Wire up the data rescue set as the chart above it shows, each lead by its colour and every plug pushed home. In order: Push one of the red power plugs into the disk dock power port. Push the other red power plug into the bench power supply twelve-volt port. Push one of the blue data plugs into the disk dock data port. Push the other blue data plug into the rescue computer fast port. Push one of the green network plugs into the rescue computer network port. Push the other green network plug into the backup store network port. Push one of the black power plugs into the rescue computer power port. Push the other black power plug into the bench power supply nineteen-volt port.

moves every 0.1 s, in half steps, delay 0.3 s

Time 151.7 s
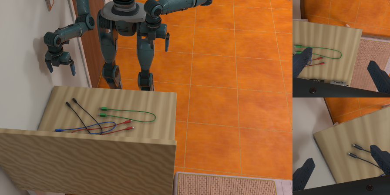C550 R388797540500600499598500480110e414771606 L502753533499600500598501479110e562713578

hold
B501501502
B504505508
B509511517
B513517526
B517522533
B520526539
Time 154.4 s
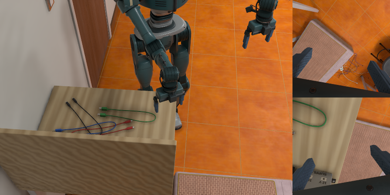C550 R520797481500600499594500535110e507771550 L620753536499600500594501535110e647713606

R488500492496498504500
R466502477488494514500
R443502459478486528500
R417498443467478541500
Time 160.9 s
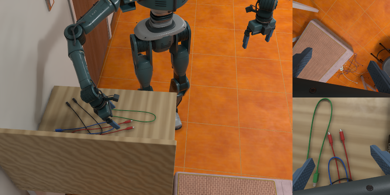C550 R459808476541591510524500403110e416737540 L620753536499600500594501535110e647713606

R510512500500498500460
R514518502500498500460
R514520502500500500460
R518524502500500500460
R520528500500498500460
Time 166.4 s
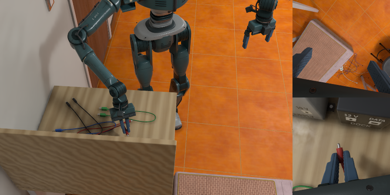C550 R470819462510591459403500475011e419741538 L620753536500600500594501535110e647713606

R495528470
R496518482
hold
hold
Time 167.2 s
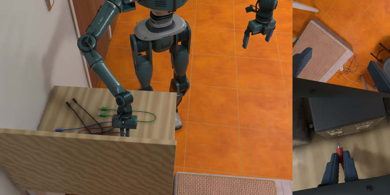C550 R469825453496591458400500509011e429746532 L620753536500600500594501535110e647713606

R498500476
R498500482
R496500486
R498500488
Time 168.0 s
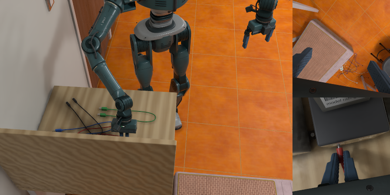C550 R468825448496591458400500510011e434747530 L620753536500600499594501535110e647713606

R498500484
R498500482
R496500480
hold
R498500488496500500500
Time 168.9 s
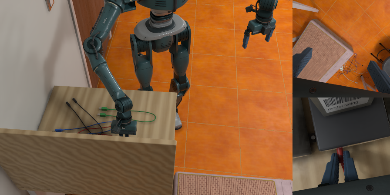C550 R468825446496591459400500510011e436747529 L620753536499600499594501535110e647713606

hold
hold
R500498502500500500512
hold
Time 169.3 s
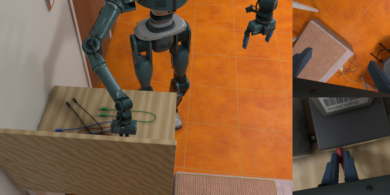C550 R468825446496591458400500510011e435747530 L620753536500600500594501535110e647713606

hold
hold
hold
hold
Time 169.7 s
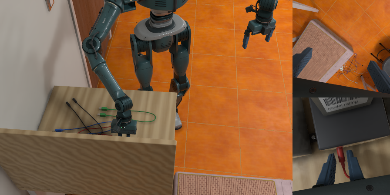C550 R468825446496591458400500510023e435747530 L620753536499600500594501535110e647713606

R502476512
R502452524500498500500
R501438536500486500500
R501440542500472500515
R497464538500456500500
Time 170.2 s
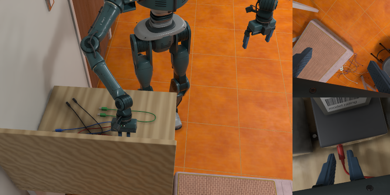C550 R468821448496591458400500510023e433746530 L620754536499600500594501535110e647713606

R495492534500446500500
R495504532500440500500
R495504532500440498500
R493504534500440498500
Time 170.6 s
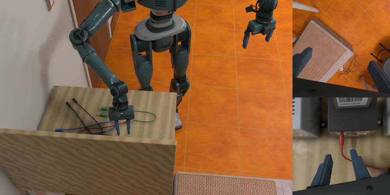C550 R468812456506590457401500485038e421740535 L620753536499600500594501535110e647713606

R493504534500440500500
R493504534498438500500
R491504534498438498500
R491504536500438498500
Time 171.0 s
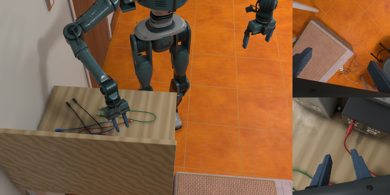C550 R467813465527590466421500438038e413737542 L620753536499600500594501535110e647713606

R491502536500440498500
R491504538500440500500
R491504538500438500500
R489504538500438498500
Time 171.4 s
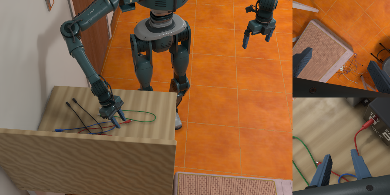C550 R465814472540590481456500410038e410736545 L620753536499600500594501535110e647713606

R491506538500438498500
R495516538500442500500e512504486
R503528534500450500500
R510536522500468500500
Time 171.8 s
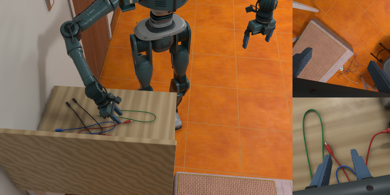C550 R463814479545589498495500400038e410737545 L620753536499600500594501535110e647713606

R514540514500486500500
R510524506
hold
R500500500
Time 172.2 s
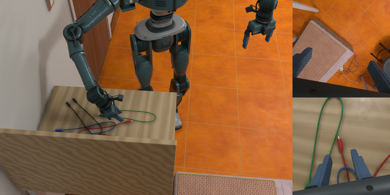C550 R464822486544589511526500403038e414741543 L620753536500600500594501535110e647713606

hold
R500504500500500500487
R508518502
R516534504
R520542504
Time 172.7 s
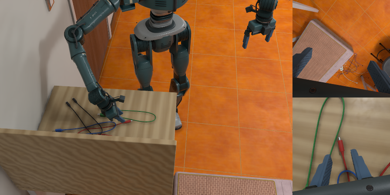C550 R465823486544589511526500403038e414741542 L620753536500600500594501535110e647713606

R518538504
R514532504
R510522502
R508512502
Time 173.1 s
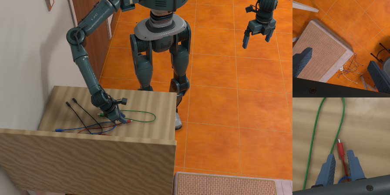C550 R467829487544589512526500403025e417744541 L620753536500600500594501535110e647713606

hold
hold
R500502500502500500475
hold
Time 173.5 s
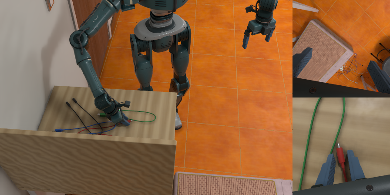C550 R470834487544589511526499403025e419747541 L620753536500600500594501535110e647713606

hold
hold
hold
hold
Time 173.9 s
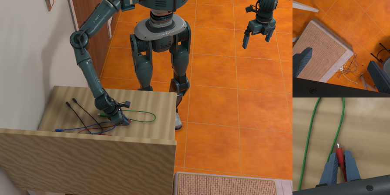C550 R470834487544589512526500403012e419747540 L621753536499600500594501535110e647713606

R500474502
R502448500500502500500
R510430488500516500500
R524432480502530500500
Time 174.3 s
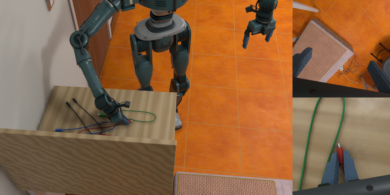C550 R470833488544589512526500403011e419747540 L620753536499600500594501535110e647713606

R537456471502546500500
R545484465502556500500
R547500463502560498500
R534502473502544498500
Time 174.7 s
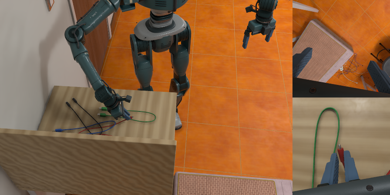C550 R473820485545589505510501401010e415741542 L620753536500600500594501535110e647713606

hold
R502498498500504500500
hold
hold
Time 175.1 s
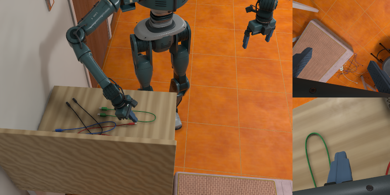C550 R482819478545589491475503403000e417741540 L620753536499600500594501535110e647713606

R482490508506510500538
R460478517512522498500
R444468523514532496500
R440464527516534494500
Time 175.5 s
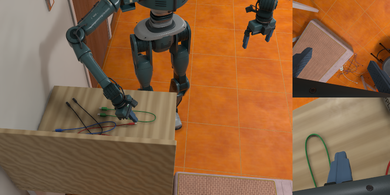C550 R481819479545589491473503404000e417741540 L620753536499600500594501535110e647713606

R448470523514528494500
R464480517512520496500
R482490510506512498500
hold
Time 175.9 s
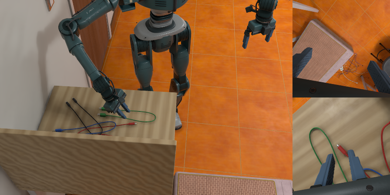C550 R469812484545589490452514413032e408735547 L620753536499600500594501535110e647713606

hold
hold
hold
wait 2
R502502498
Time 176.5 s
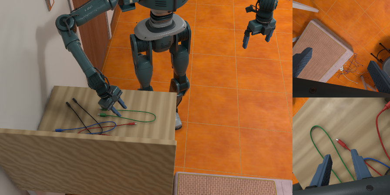C550 R466810485545589490446518418038e405732550 L620753536499600500594501535110e647713606

hold
R500500500
hold
R500502500500498500500
R502510500496484502500
R506520498492470504500
R508530496490456504500
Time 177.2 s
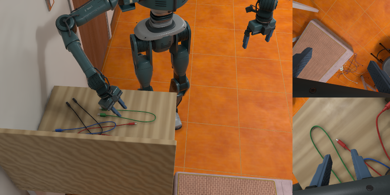C550 R466810485545589490447518417038e405732550 L620753536500600500594501535110e647713606

R510536496486446502500
R510536496484446502500
R510534498486448502500
R508528498488458500500
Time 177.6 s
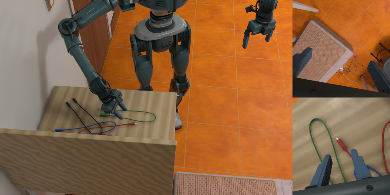C550 R467815485545589496470511405038e408735547 L620753536500600500594501535110e647713606

R506520498492470498500
R502510498496484500500
hold
hold
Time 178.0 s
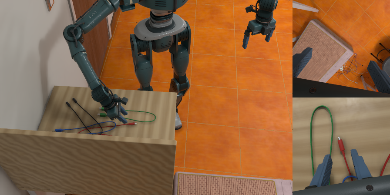C550 R469822484545589503504502400038e413741544 L620753536500600500594501535110e647713606

hold
R508518502500500500487
R518536502
R522544502
R520540500
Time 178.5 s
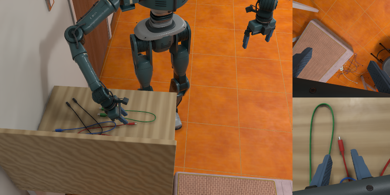C550 R469823484545589504508501400038e414742543 L620753536500600500594501535110e647713606

R516532502
R512524502
hold
R502504500
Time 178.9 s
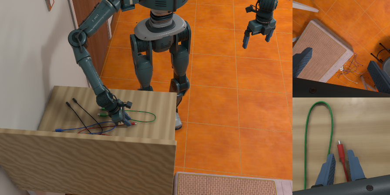C550 R473831484545589505509501400025e418746541 L620753536500600500594501535110e647713606

hold
R502502500500500500475
hold
hold
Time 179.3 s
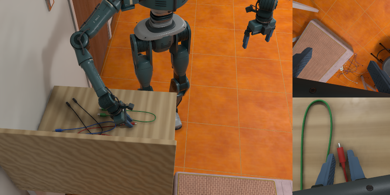C550 R475834485545589504508500400025e420748541 L620753536500600500594501535110e647713606

hold
hold
hold
hold
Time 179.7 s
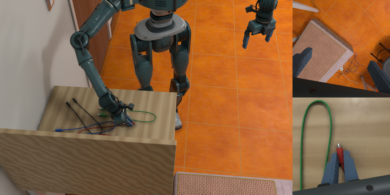C550 R475834484545589504508500400011e420748541 L620753536499600500594501535110e647713606

hold
R500474500
R502446498500504500500
R512430488500518500500
R524434480502532500500
R535458471502546498500e498478492
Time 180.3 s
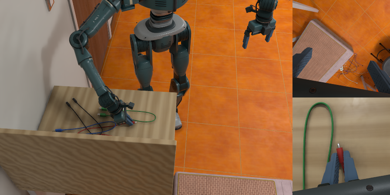C550 R475830484545589504508500400011e419747541 L620754536500600500594501535110e647713606

R543486463502556498500
R545498461502562498500
R545500463502562500500
R543500463502562498500
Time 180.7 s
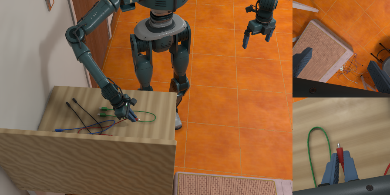C550 R481819480545589492480502402011e416741541 L620753536500600500594501535110e647713606

R543500463502562498500
R543500465502564498500
R543500465502564498500
R541500465502562498500
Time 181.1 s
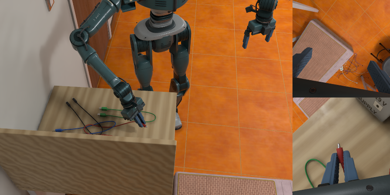C550 R491819471538589475438504421011e421742537 L620753536500600500594501535110e647713606

R541500465502564498500
R541500465500564496500
R539502465500562496500
R533512461500556498500
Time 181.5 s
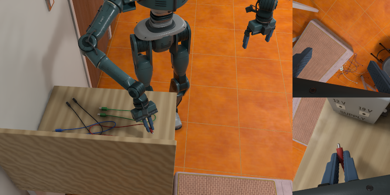C550 R500819464524589461410506457011e430745531 L620753536500600500594501535110e647713606

R529520455500550498500
R517526458500530498500
R505528466
R496518480500502500500
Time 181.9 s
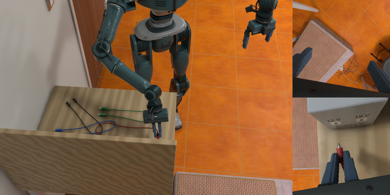C550 R508821455507589455400508500011e446750526 L620753536500600500594501535110e647713606

hold
R500500500
hold
R500500498
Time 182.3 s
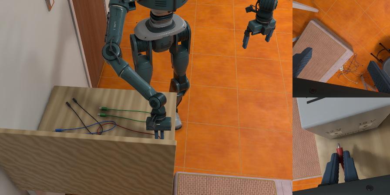C550 R509825449503589455401509510011e457753525 L620753536500600500594501535110e647713606

R498500488
R498500476
R498500474
R500500480
R498500486
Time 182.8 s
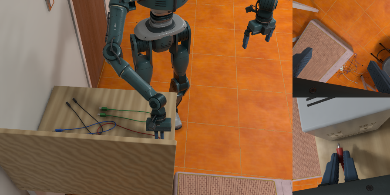C550 R509825447503589455401509510011e458753525 L620753536500600500594501535110e647713606

R498500488
hold
hold
R498500488
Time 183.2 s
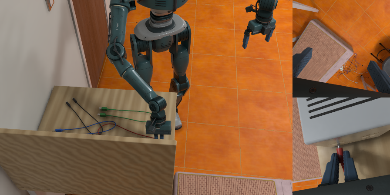C550 R509825444503589455401509510011e462753524 L620753536500600499594501535110e647713606

R498500484
R498500482
R498500480
hold
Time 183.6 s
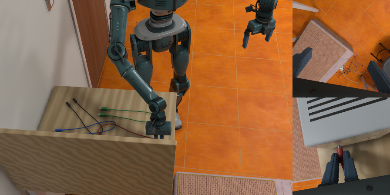C550 R509825443503589455401508510011e463753524 L620753537500600499594501535110e647713606

hold
R500500496
R500500502
hold
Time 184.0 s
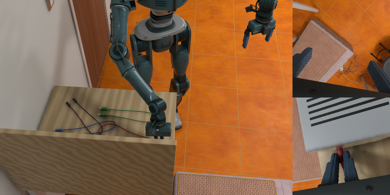C550 R509825442503590456401508510011e465752524 L620753536500600499594501535110e647713606

R500500502498500500500
hold
hold
R500500502500500500512
